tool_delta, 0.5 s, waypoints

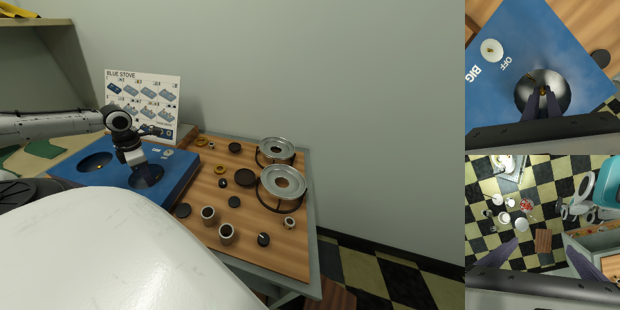R 388 307 -215, 0 100 0, -76 0 64, 128. L -312 458 375, 0 100 0, 59 0 -81, 17. Base. Head 40 41. Camera 518, 0 66 75, 100 0 0

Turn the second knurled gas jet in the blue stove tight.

R500500500500500500500 L500501500500500567483 B500500500
